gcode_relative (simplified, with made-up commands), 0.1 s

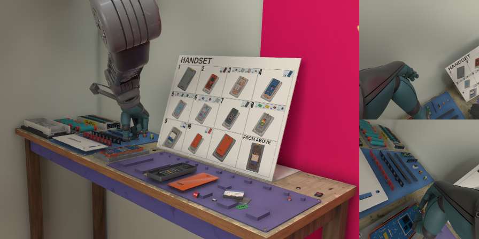R 290 -130 31, -4 2 -100, 89 46 -3, 4, tips 18 33 106, 18 61 108, 7 44 75, -10 40 66. L 340 -21 446, 0 0 -100, -100 0 0, 96, tips 15 12 123, 21 -106 124, 4 -106 125, -13 -107 122. Base. Camera -343 -997 296, 68 71 -18, 73 -69 2

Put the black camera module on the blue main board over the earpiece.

T1 G91 G1 X1.1 Y-0.9 Z-1.5 A0.0 B0.0 C-6.5 S4.0
